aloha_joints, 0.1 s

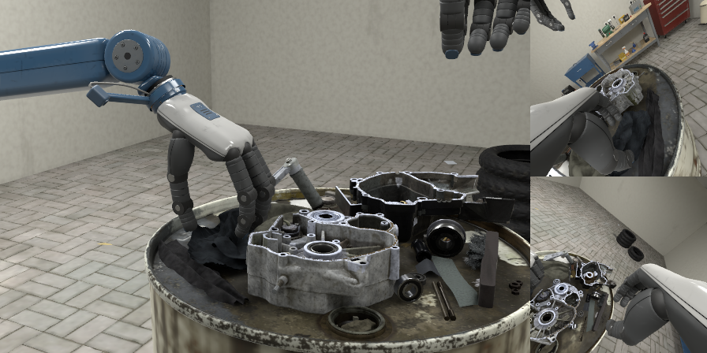R joints 6 112 -2 125 86 -51 43, 598 -470 333, 0 0 -100, 100 0 0, 42, tips 21 35 177, 30 99 178, 6 98 178, -18 99 173, -39 103 155. L joints 60 23 -74 101 74 -58 -16, 612 -136 54, 1 -6 -100, -7 100 -6, 71, tips 21 -21 177, 30 -113 178, 6 -113 178, -18 -112 173, -39 -115 155. Torso joints 442. Camera -121 -595 366, 86 44 -27, 46 -89 0
[1.047, 0.407, -1.295, 1.770, 1.288, -1.016, -0.281, 0.52, 0.021, -0.021, 0.177, 0.030, -0.113, 0.178, 0.006, -0.113, 0.178, -0.018, -0.112, 0.173, -0.039, -0.115, 0.155, 0.101, 1.952, -0.038, 2.188, 1.495, -0.886, 0.746, 0.31, 0.021, 0.035, 0.177, 0.030, 0.099, 0.178, 0.006, 0.098, 0.178, -0.018, 0.099, 0.173, -0.039, 0.103, 0.155, 0.442]

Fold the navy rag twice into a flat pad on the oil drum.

[1.039, 0.435, -1.257, 1.786, 1.319, -0.987, -0.296, 0.52, 0.021, -0.021, 0.177, 0.030, -0.112, 0.178, 0.006, -0.113, 0.178, -0.018, -0.112, 0.173, -0.039, -0.115, 0.155, 0.100, 1.952, -0.037, 2.188, 1.494, -0.886, 0.746, 0.31, 0.021, 0.034, 0.177, 0.030, 0.099, 0.177, 0.006, 0.098, 0.178, -0.018, 0.099, 0.173, -0.039, 0.103, 0.155, 0.442]
